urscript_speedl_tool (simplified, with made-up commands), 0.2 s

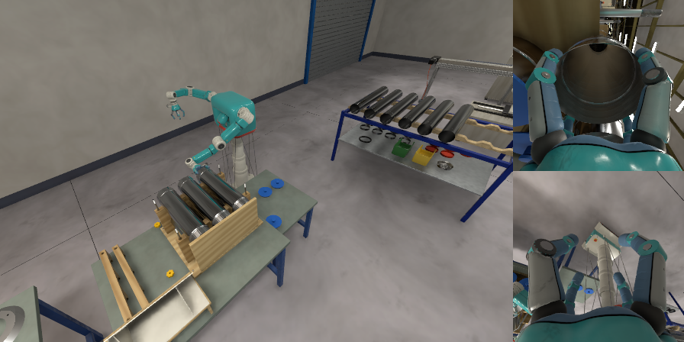R -802 898 1953, 6 100 -2, 87 -4 48, 76, tips 0 -44 123, 44 0 123, 0 44 123, -44 0 123. L -452 1062 1254, 68 0 -73, 52 -70 48, 122, tips 0 69 123, 67 0 124, 0 -66 124, -67 0 124. Base. Camera 1464, -3 64 77, 100 4 0

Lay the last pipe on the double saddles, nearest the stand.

right: speedl(in_tool([0.000, 0.000, 0.000, 0.00, 0.00, 0.00]), a=5)
right: rq_move(102)
right: set_thumb([0.000, 0.000, 0.000])
right: set_index([0.000, 0.000, 0.000])
right: set_middle([0.000, 0.000, 0.000])
right: set_ring([0.000, 0.000, 0.000])
left: speedl(in_tool([0.001, -0.001, -0.007, 0.07, 0.05, 0.00]), a=5)
left: rq_move(14)
left: set_thumb([-0.005, 0.098, -0.018])
left: set_index([0.193, -0.005, -0.005])
left: set_middle([-0.015, -0.185, -0.005])
left: set_ring([-0.176, -0.005, -0.010])
set_base([0.000, 0.000, 0.00])
